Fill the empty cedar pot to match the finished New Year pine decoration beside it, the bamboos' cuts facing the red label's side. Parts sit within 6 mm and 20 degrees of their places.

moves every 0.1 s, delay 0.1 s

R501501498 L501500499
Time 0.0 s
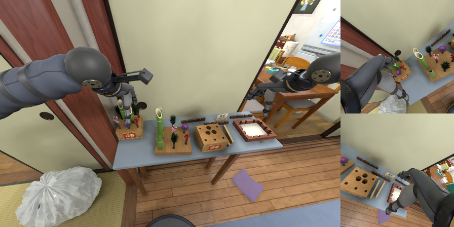C542 R594577350500600500494500600096t515488623i521606624m504606625r487607622l472604602e634523251 L466573336500600500505500400096t515512623i521394624m504394625r487393622l472396602e393544293

L502500499
Ri501500500r500489501l500498501
Ri502500500m501500500r500458494l502476507
Ri502500500m502500500r502437467l506446496
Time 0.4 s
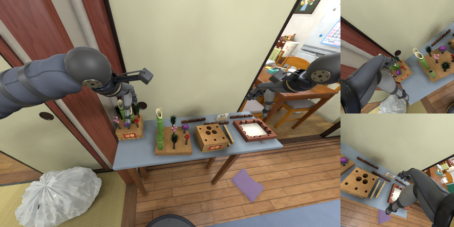C542 R594577349500600500495500600096t515488623i522605624m504606625r487590622l472598605e635523251 L466573336500600500505500400096t515512623i521394624m504394625r487393622l472396602e394544293

Rm502500500r503449447l507439468
Rr502476457l505461455
Rl501489465
Rl500501484
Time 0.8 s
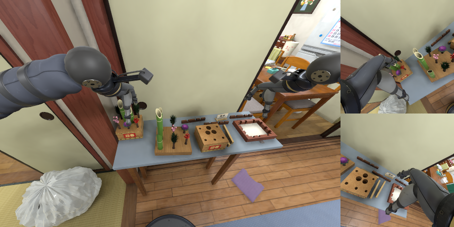C542 R594577350500600500495500600096t515488623i523606624m506606625r490539571l479538566e634523252 L466572336500600500505500400096t515512623i521394624m504394625r487393622l472396602e393544293

Rt500501500i501498501m500499500r500501495
Rt500509501i501488501m500491500l501500497 L497501497
Rt500511501i500486501m500488500 L492500494
Rt500514501i500488500m500488500 L481498489
